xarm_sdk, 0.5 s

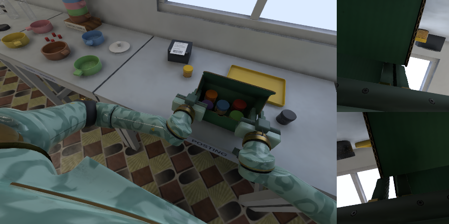R 545 -124 93, 98 1 -17, -1 100 -1, 16. L 545 96 93, 98 -1 -18, 1 100 0, 3. Base. Camera 156 32 500, 52 25 -82, 44 -90 0
right.set_servo_cartesian([545.2, -123.7, 92.8, -177.3, 79.9, -176.8])
right.set_gripper_position(121)
left.set_servo_cartesian([545.3, 96.4, 93.0, 178.7, 79.8, 178.3])
left.set_gripper_position(21)
base.move(0.0, 0.0, 0.0)

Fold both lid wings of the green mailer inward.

right.set_servo_cartesian([526.0, -125.5, 96.0, -176.9, 79.6, -176.4])
right.set_gripper_position(120)
left.set_servo_cartesian([547.1, 97.5, 92.3, 176.7, 79.6, 177.1])
left.set_gripper_position(24)
